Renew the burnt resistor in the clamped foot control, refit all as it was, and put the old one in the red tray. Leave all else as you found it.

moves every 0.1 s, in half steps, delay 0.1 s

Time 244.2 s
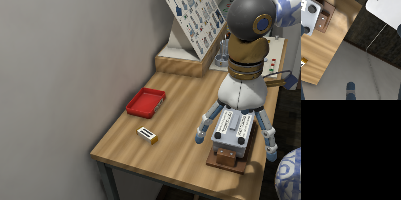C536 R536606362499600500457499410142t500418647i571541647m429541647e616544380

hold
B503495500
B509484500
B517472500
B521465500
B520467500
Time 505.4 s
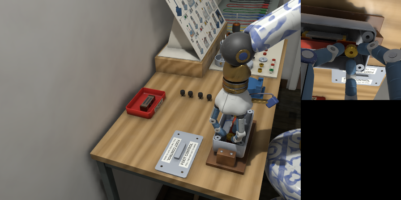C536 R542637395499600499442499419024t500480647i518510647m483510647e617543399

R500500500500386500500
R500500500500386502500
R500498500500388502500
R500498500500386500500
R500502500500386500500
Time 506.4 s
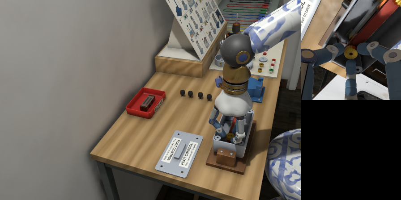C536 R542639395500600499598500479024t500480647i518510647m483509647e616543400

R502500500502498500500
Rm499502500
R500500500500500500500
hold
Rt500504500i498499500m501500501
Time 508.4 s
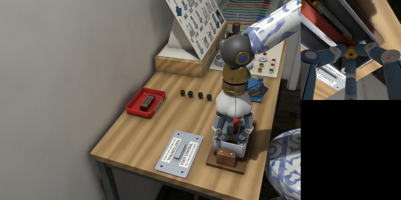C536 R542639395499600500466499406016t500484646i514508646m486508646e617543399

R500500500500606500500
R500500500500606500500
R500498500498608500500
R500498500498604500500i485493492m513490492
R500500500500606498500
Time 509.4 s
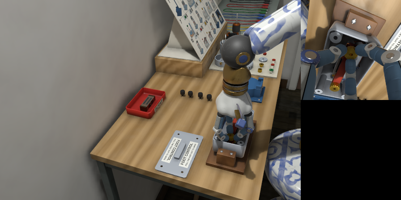C536 R542639395499600499431500572016t500484646i514508646m486508646e617543399

R500500502500604500500
R500500502500608500500
R500498500500606500500
R500498500500606500500
R500500500500606500500
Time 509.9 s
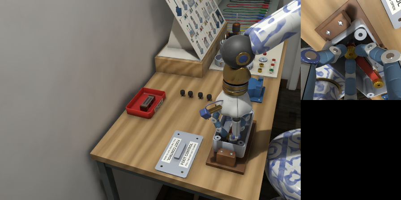C536 R542639395499600499523501597016t500484646i514508646m486508646e617543398

R500500500500606500500
R500498500500606500500
R500498500500592500500
R502500500500576500500
R502500500500544500500
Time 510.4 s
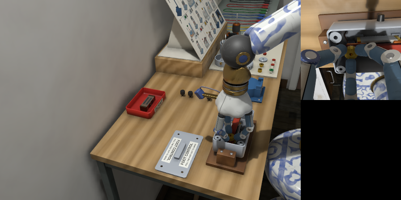C536 R542639395499600500592501539016t500484646i514507646m486508646e617543398

R500500500500514500500t500510495i490496495m508492495
Ri488495494m509491494
Rt500512494i486495493m511490493
Rt500510496i489495495m509492495
Rt500503499i496498499m503497499
R500498502500496500500t500499500i501500500m499500500
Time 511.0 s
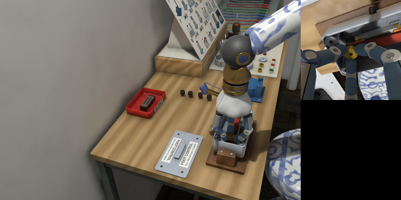C536 R542639395499600500596501527017t500484647i515507646m486509646e617543398

R500496502500470500500t500499500i501501500m499501500
R500494500500440500500t500498499i502501499m499501499
R502494500500416500500m499501499
R502494500500404500500t500498500i501501500
R500496500500398500500m499500501
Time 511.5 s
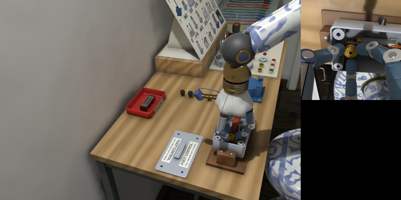C536 R542637395499600500564501577022t500481646i517508646m484510645e617543398

R500498500500396500500i500501501m499500501
R500502502500396500500
R500504500500398500500
R500506500500410500500i500501500
R500506500498426500500
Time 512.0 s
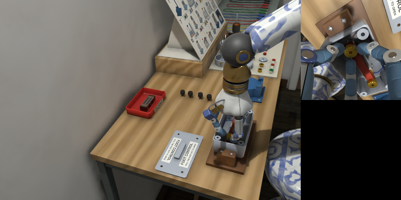C536 R542638395499600500475500597024t500480647i517510646m483510646e617543398

R500504500498456500500
hold
hold
hold
Rt500505500i497497500m504498500
hold
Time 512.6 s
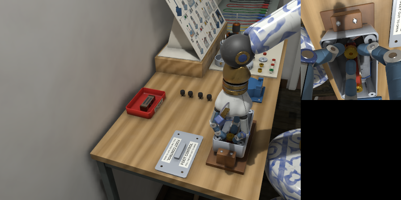C536 R542639395500600499457501590022t500481647i516510646m484510646e617543399

Rt500505500i497497500m504498500
R500500500500504500500t500503498i497498498m502498498
R500500500500530500500t500508496i491494495m509495495
R500500500500560500500t500512493i485491491m514491491
R500500500500584500500t500513493i484491491m515490491
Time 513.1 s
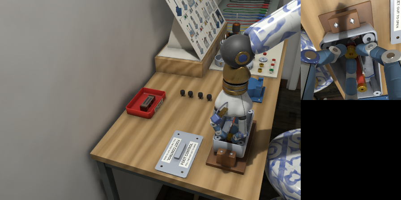C536 R542639395499600499479501598016t500484646i515507646m487509646e617543398

R500500500500598500500i483493491m513490492
R498500502500602498500i483494491m511489493
R500504502500604498500t500506497i488499495m504491497
R500506500500606500500t500503499i492499497m505493497
R500506500500602500500t500504499i491498496m506493496
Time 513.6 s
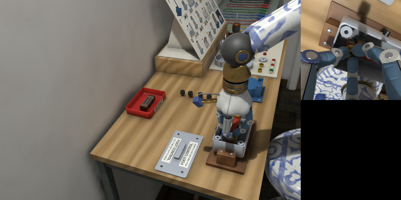C536 R542638395499600499569502573010t500489643i513503644m490510645e617543398

R500506500500590498500t500505498i489498495m507491495
R500506500500576498500t500505498i487499494m508489494
R500506500500544498500
Rt500507497i486499494m509488493
hold
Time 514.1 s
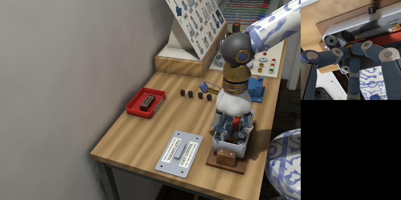C536 R542638395499600499596501527010t500489644i514501644m492512644e617543398

hold
R500500500500500500500
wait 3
R500504500t500506497i488497494m509491494
R500506500t500501499i493500497m504494497
Rt500494502i501504501m496498501
R500502500t500490503i505506502m492501502
R500484500t500489504i505507503m491501503
R500464500t500490503i503507502m492499502
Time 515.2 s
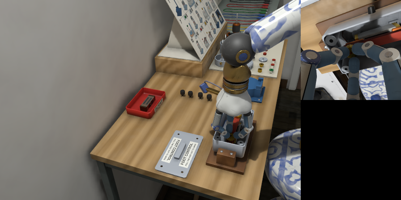C536 R542637395499600499596501526017t500484645i516505645m488512645e618543397

R502454500t500497501m496498501
R500458500t500501500i500502500
R500474500
hold
hold
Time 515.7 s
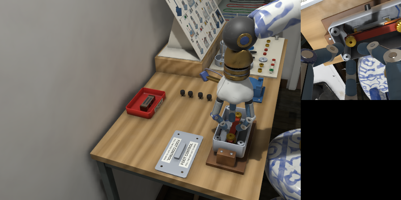C536 R542628395499600499596501527025t500480647i518510647m482511647e621543396

hold
Rt500497501i502502501m497501501
Rt500482505i515509505m485508505
Rt500460505i534520505m466520505
Rt500449500i545526500m455526500
Rt500460495i539522495m461522495
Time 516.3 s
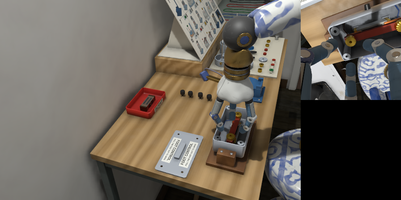C536 R542628395499600499596501527078t500451653i540523653m460523653e621543396

Rt500476494
Rm490506496
hold
hold
R485502503500476500500t500511500i496498500m504498500
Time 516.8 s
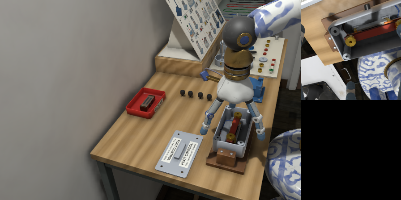C536 R542628395499600499596501527142t500418647i571541647m429541647e621543396

R470506504500448500500t500513500i491495500m509495500
R460510505500428500500t500511500i490495500m510494500
R453510508502416502500t500507499i491495499m509495499
R449510509500412502500t500505499i491495499m509495499
R451510509500410500500t500504500i491495500m509495500
